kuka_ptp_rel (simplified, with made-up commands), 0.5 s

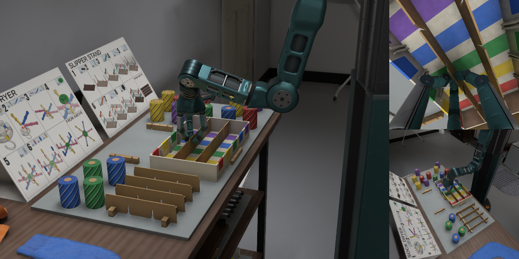R joints 8 6 104 -36 -95 -117, 412 -109 56, -2 3 -100, -18 98 3, 0, tips 0 -6 150, 9 5 151, -5 3 151. Torso joints 718. Base. Camera 341 1418 729, 4 -92 -39, -100 -3 -2

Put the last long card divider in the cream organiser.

PTP_REL {A1 0.01, A2 0.00, A3 -0.42, A4 0.02, A5 0.34, A6 0.24}
GRIP(14.7)
SET_thumb({thumb_x 0.0, thumb_y -40.3, thumb_z 25.5})
SET_index({index_x 43.4, index_y 24.7, index_z 39.5})
SET_middle({middle_x -44.4, middle_y 25.0, middle_z 38.5})
